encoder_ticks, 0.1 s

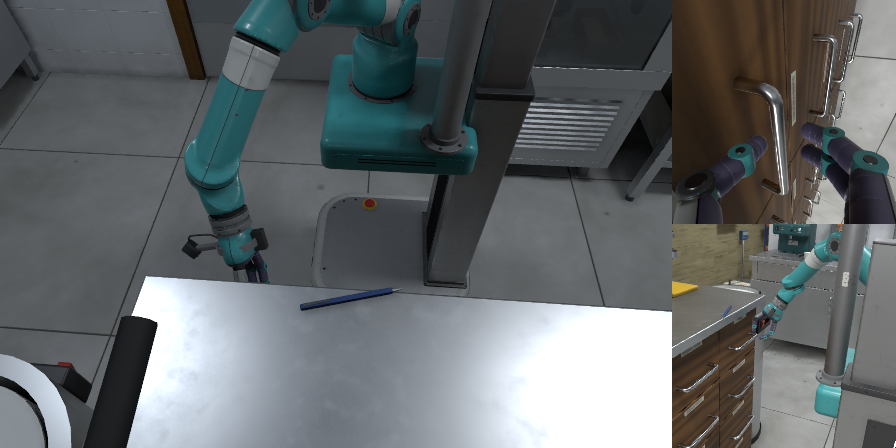R joints -59 53 82 -121 -43 -60, 245 508 807, -24 47 -85, 0 -88 -48, 25, tips 0 -20 122, 10 19 123, -10 19 123. Torso joints 499. Camera 73 873 1509, 6 -60 -80, -100 -9 -2
1374,2655,2975,670,1560,1365,25,0,-20,122,10,19,123,-10,19,123,499

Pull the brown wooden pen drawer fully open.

1358,2699,2938,676,1577,1362,25,0,-20,122,10,19,123,-10,19,123,499
